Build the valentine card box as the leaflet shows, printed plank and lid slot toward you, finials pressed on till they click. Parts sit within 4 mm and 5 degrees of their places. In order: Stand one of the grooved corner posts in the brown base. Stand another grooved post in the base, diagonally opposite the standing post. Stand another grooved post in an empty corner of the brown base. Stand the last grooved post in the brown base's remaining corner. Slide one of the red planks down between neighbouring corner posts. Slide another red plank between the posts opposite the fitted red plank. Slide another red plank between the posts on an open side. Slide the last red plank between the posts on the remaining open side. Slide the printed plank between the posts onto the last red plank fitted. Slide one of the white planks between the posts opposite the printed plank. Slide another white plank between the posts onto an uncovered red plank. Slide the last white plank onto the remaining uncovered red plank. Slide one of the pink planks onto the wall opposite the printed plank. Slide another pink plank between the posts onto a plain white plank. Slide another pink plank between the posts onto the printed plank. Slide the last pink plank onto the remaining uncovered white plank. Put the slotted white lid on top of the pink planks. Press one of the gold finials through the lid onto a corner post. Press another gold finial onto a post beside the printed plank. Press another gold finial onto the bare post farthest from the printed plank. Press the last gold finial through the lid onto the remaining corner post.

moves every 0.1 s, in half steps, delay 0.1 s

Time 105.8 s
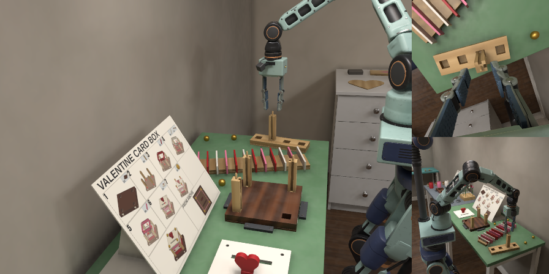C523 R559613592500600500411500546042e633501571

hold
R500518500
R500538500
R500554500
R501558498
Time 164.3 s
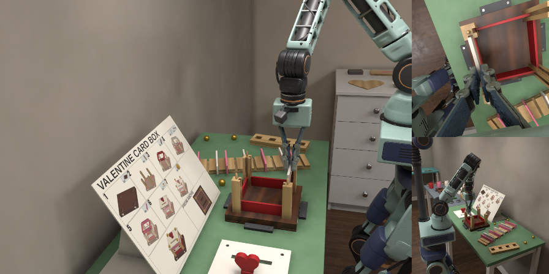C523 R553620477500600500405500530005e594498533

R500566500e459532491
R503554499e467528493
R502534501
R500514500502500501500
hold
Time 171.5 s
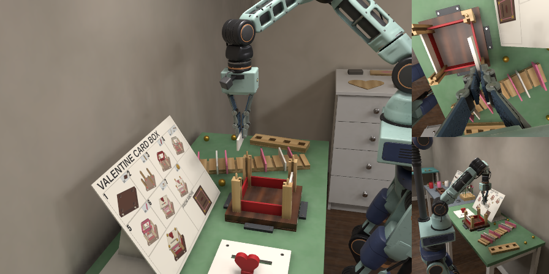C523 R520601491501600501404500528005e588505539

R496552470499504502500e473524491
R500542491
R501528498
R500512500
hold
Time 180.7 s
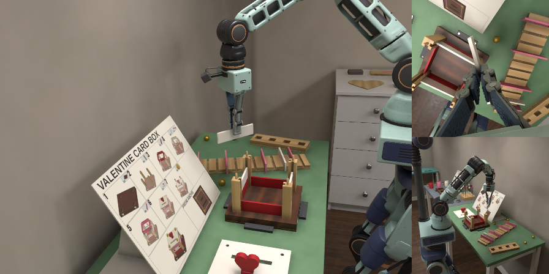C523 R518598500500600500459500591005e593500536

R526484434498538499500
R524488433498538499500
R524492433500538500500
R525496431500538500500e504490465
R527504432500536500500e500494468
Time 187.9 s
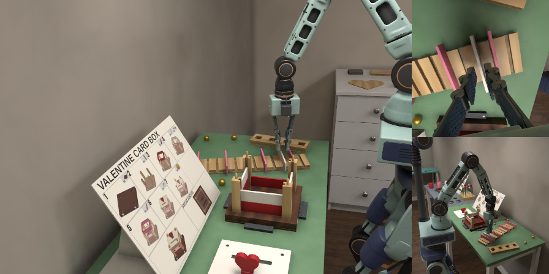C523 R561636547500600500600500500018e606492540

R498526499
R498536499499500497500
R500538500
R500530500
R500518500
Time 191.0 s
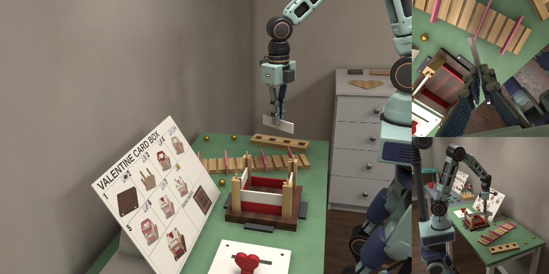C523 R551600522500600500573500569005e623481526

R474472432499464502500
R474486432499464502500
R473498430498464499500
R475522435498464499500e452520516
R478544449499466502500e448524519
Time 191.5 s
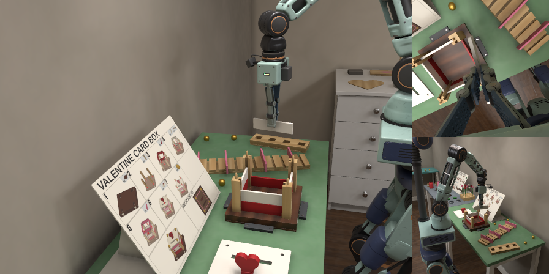C523 R544598503501600500545499589005e615484526

R487554465499472502500
R495554481499480502500
R498542495499488502500
R500526500
R500510500
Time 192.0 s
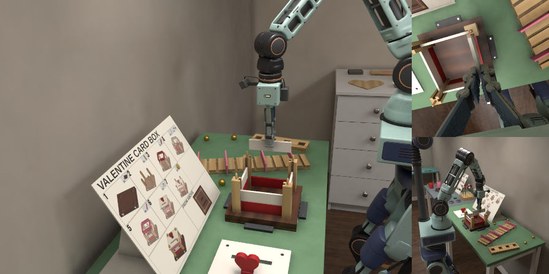C523 R542610498500600500530500595005e606488529

hold
hold
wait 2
R500510500
R499520502
R499524502
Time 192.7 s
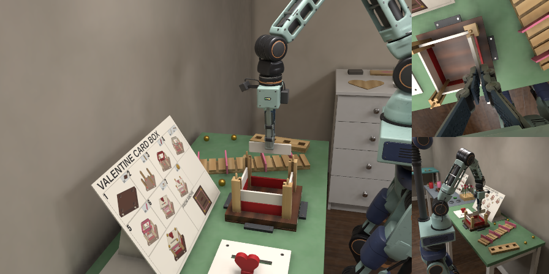C523 R542612499500600500530500595005e605489529

R500520500
R501518498
R500516500
R500510500
hold
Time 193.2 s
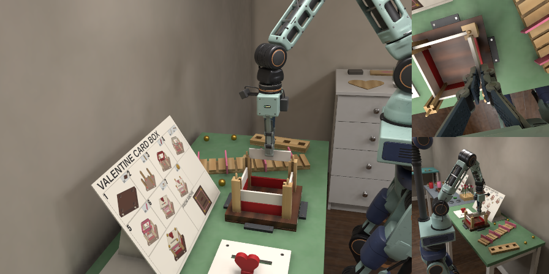C523 R542617499500600500530500595005e602491529

R500500500
hold
R500502500499500497500
R500518500
R500538500
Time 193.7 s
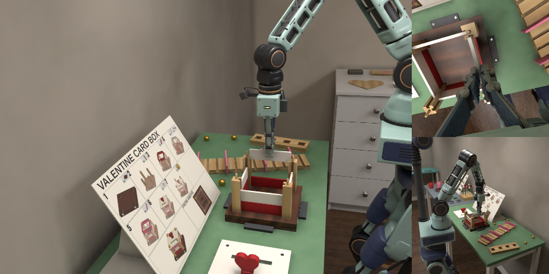C523 R542619499501600499530500595005e600492529

R500558500
R500568500
R501556498
R500532500e483516502
R500512500e494508503
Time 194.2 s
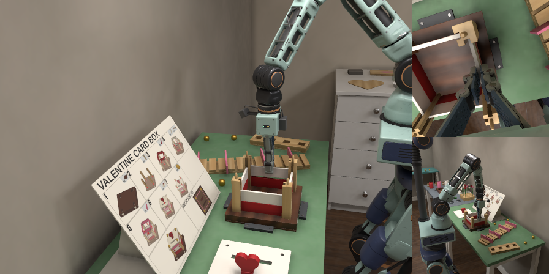C523 R542633498501600499530500595005e592498530

R502504501e499502502
Re496502502
hold
R500502500501500498512
hold
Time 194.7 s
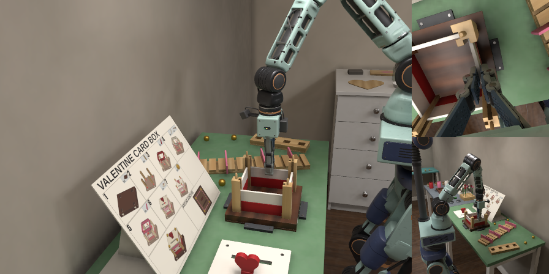C523 R542633499500600500530500595007e592498529

R500502500
hold
hold
hold
R500478500
R497454501498502499500
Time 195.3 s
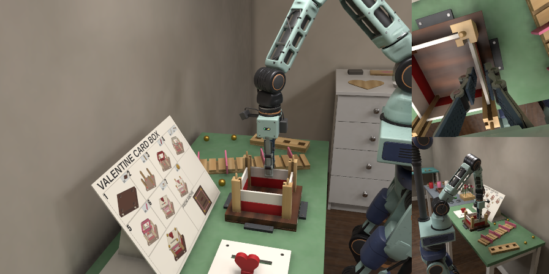C523 R542633499501600500530500595018e593497529

R489428507499512502500
R478416519500524500500
R461422533501532498500
R445438545501536498500
R434458552500538500500e487514518
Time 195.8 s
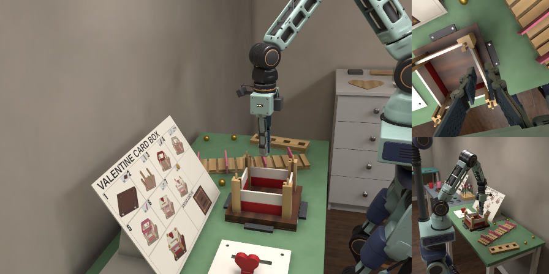C523 R535613504500600500548500588018e601492530

R428472558500538500500
R425484563500538500500
R423494562500538500500
R426506562502538501500
R426512562502540501503
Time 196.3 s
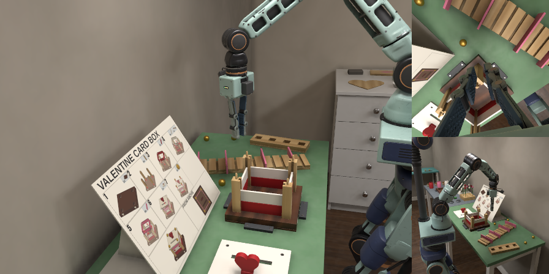C523 R516607520501600499576500565018e591500535

R427520560502538501503
R428528558502538501503
R428538558502540501500
R432546556502538501500e447574512
R439554551503538502500e453576510
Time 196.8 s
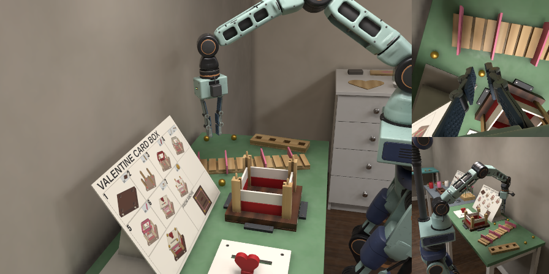C523 R496615536502600499594499533021e577518537

R444564546502538504500
R454574536501536503500
R467578525501532503500
R480564514503520502500
R493542505
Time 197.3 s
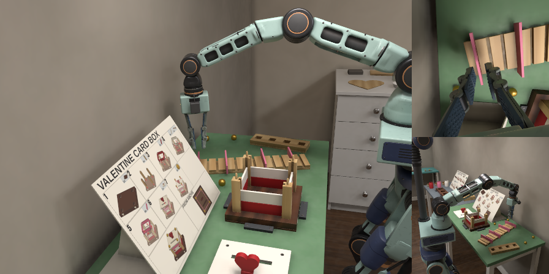C523 R485633546501600499600499502021e567538538

R498520499501502503500
R500506500
hold
hold
R500512500
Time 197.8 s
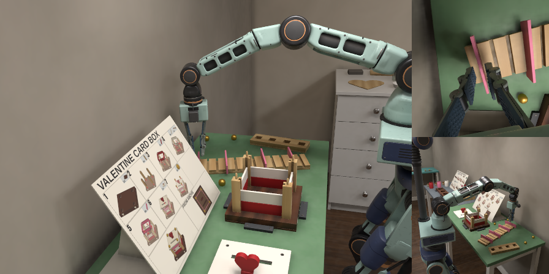C523 R484637546500600500600500500021e566539538

R501524498
R501534498
R501536498
R500528500
R497518501
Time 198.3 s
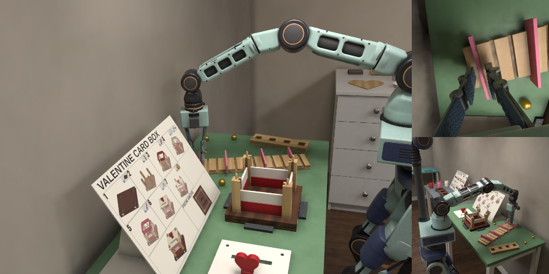C523 R484644546500600500600500500021e565543538

hold
hold
hold
R502500501500500500479
hold
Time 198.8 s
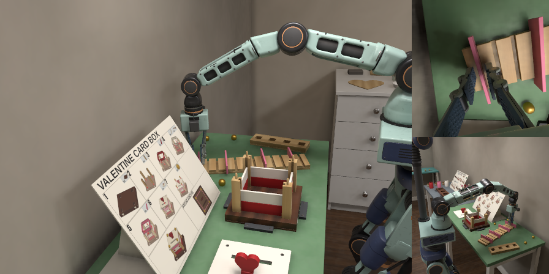C523 R484646546500600500600500500019e565543538

hold
hold
hold
hold
hold
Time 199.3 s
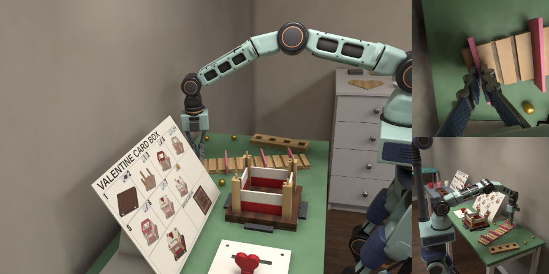C523 R484646546500600500600500500005e565543538

hold
R500480500
R501458498
R508432486500504500500
R516416472500506500500
R528414454500508500500
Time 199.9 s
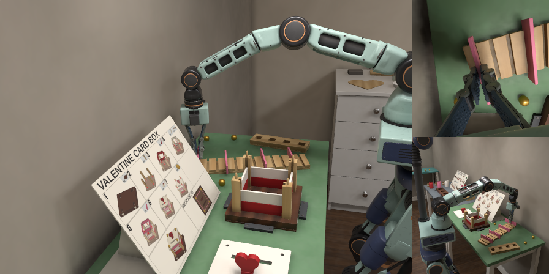C523 R485635544500600500600500498005e568532536

R536422440498512499500e535422483
R541434431499512497500e535428479
R543440428499512497500
R546446423498512499500
R550450420498512499500
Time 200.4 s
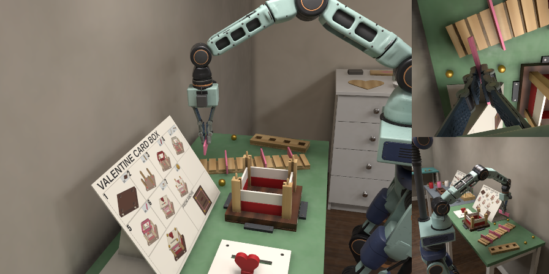C523 R496616527499600500599501488005e579511529

R550456420499512497500
R550460416499512497500
R551466414499512497500
R554470413500512500500
R552482412500512500500
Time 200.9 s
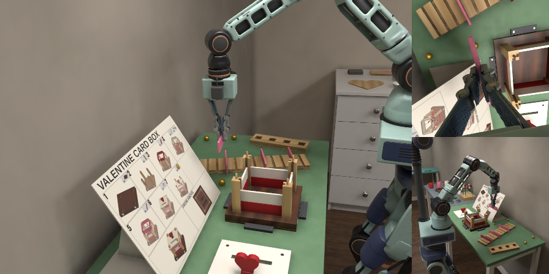C523 R510605504500600500597500476005e589498518

R550494416498510499500e525478473
R537516438499506497500
R522534464498504499500
R511536481498502499500
R504524493
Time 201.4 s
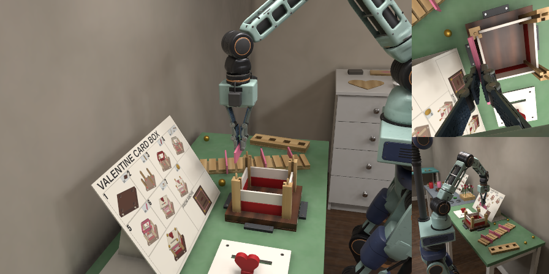C523 R520608488500600500595500470005e592496513

R500512500
R499504502
hold
hold
hold
hold
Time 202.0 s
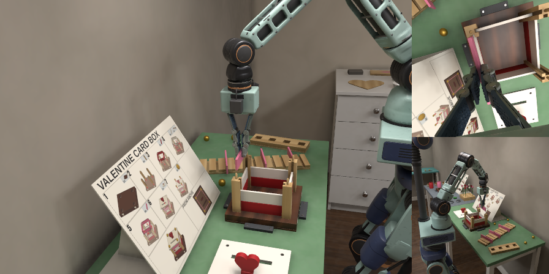C523 R520610487500600500595500470005e591496513

R501512498502500501500
R501522498
R501524498
R500520500
R502520501
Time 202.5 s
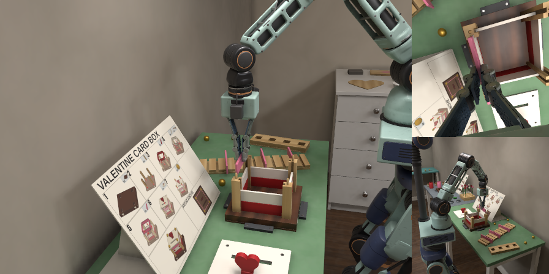C523 R520615487500600500595501470005e589498512

R501518498
R501510498
R500502500
hold
hold
R500518500
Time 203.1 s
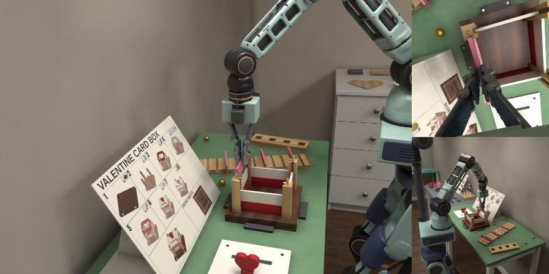C523 R520617487500600500595501470005e588498512

R500534500
R500538500
R500528500
R500516500
hold
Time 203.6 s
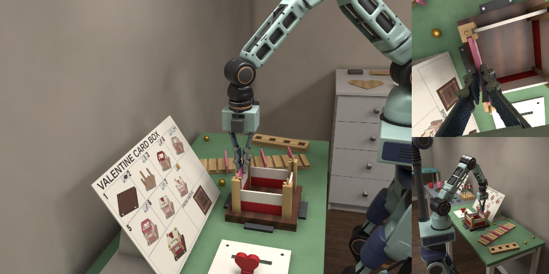C523 R520624487500600500595500470005e585501511

hold
R500502500500500500512
hold
hold
hold
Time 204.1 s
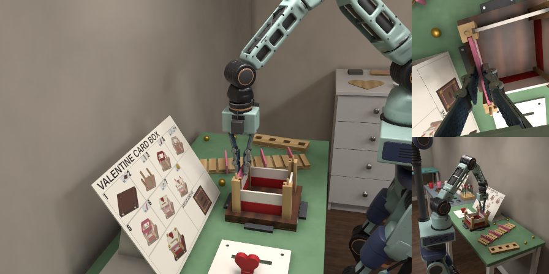C523 R520625487499600500595501470018e585501511

hold
hold
R500482500
R500460500
R497434510500498500500
R495422525500496500500e532474520
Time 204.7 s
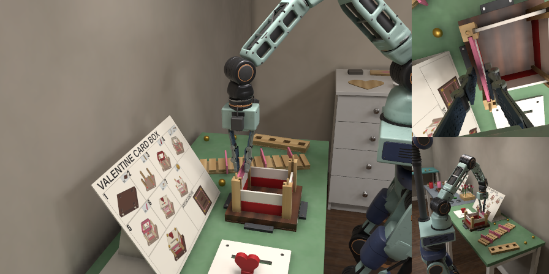C523 R520619487499600500595501470018e589498512

R489438556500492500500
R487470584501488498500
R483500599501488498500
R482516598498488499500
R483528596500486500500
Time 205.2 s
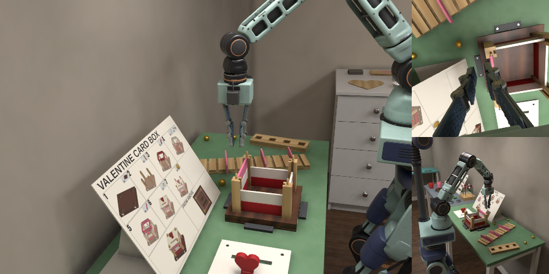C523 R517609506499600500598501479018e591497522

R483536596500486500500
R484544592500486500500
R485548591500488500500e479534550
R486554586502488501500e479538550
R486560582502486501500
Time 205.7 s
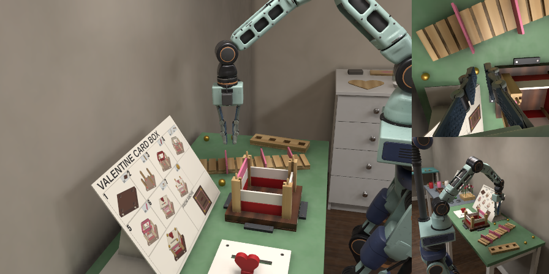C523 R512620531500600500600500491018e586506535

R487562568500488500500
R492562555500490500500
R495550534
R497534514502498501500
R499516502
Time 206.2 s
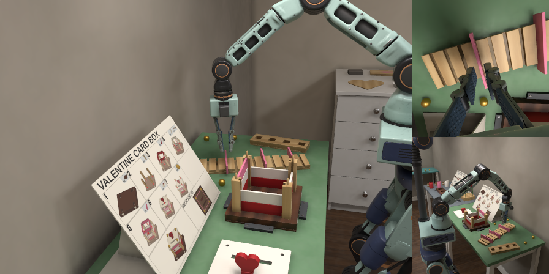C523 R510635546500600500600500500018e580515542

hold
hold
hold
R500512500
R499526502
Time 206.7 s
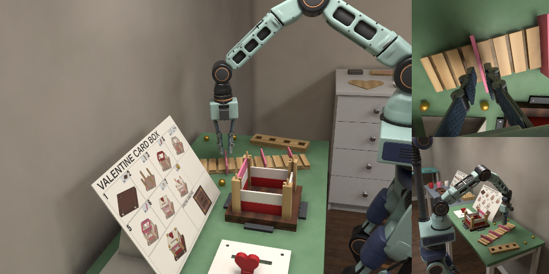C523 R509637546500600500600500500018e580516542

R499536502
R500536500
R500528500
R500518500
R500508500
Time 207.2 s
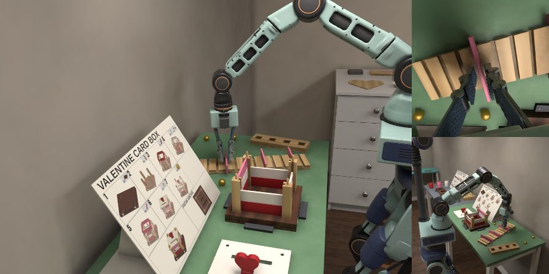C523 R509645546500600500600500500018e577520543

hold
hold
R500500500499500502482
hold
R500500500500500500500
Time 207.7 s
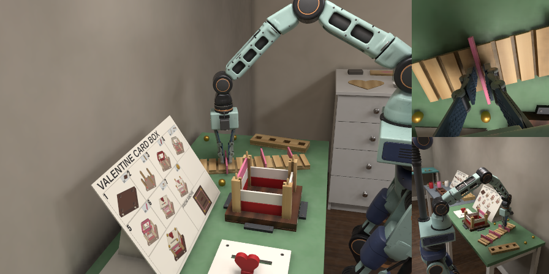C523 R509646547500600500600500500006e577520543

hold
hold
hold
hold
hold
R500480500
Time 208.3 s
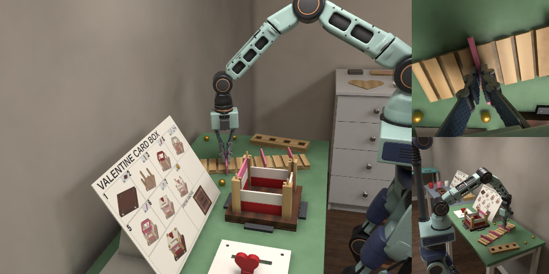C523 R509646546500600500600500500005e577520543

R501458498500498500500
R503434495500490500500
R509420489500480500500e534456501
R513416482500470500500
R519420474500466500500
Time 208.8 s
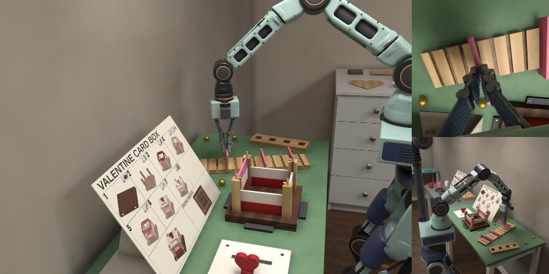C523 R511630545499600500599501510005e585510542

R523428467499464497500
R524432461499464497500
R527438456499464497500
R531442453500464500500
R536444449500464500500
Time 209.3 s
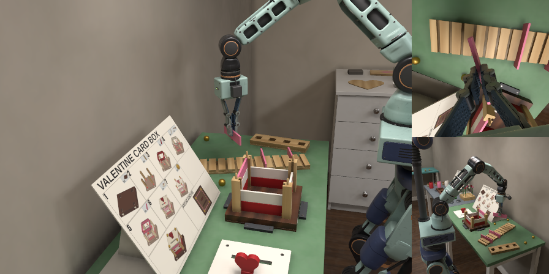C523 R517612534499600500590501543005e596498538

R538448446498464499500
R539454444499464497500
R540460442501462498500e537474484
R542466439500464500500
R543474437498464499500
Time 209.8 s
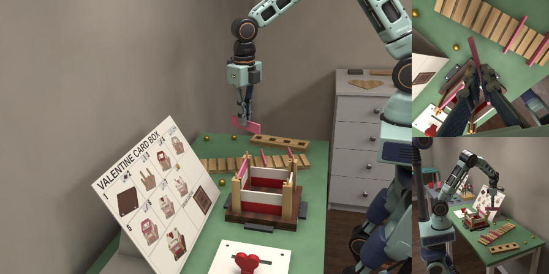C523 R528599519498600501570500572005e607489532

R545484433499464497500
R545498433501464498500
R542522439500464500500
R534542448498466499500
R521554466498472499500
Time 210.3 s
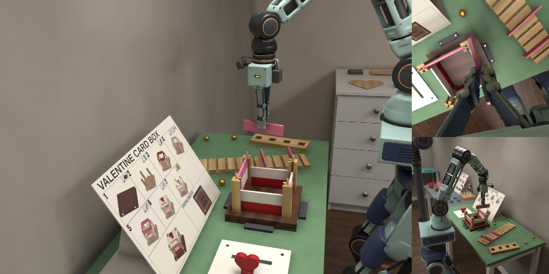C523 R540599502498600501542500591005e611486527

R513554482500480500500
R507542492500490500500
R501526498
R500514500
hold
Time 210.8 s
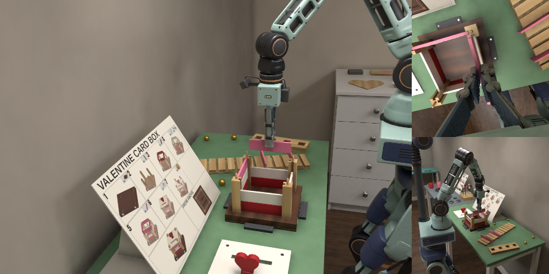C523 R542610498499600501531500595005e606488527

hold
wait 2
R499508502498498499500
R499518502
R499522502498500499500
R500520500
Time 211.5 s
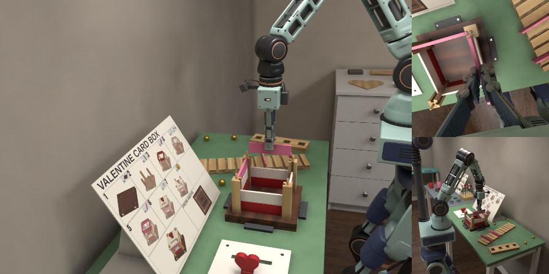C523 R542613499499600500530501595005e604490529

R500518500
R500518500
hold
R500502500
hold
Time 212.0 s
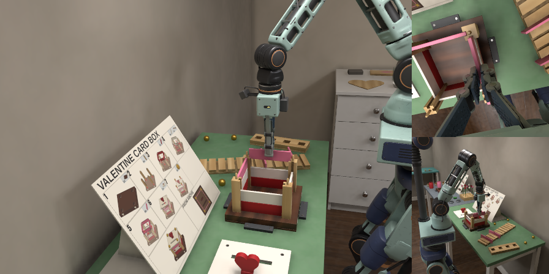C523 R542617499499600499530501595005e602491529

R500500500
R500504500
R500518500e488510509
R500532500
R500534500
